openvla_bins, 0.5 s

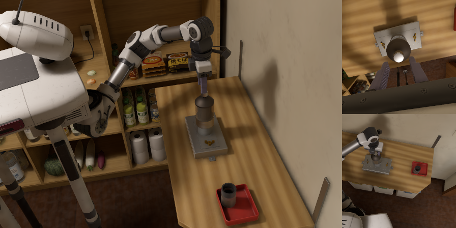R 113 -102 1251, 8 76 65, 13 63 -76, 44. Base. Camera 1007, -8 -76 -65

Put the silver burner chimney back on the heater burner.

81 122 119 127 126 128 102 128 128 128
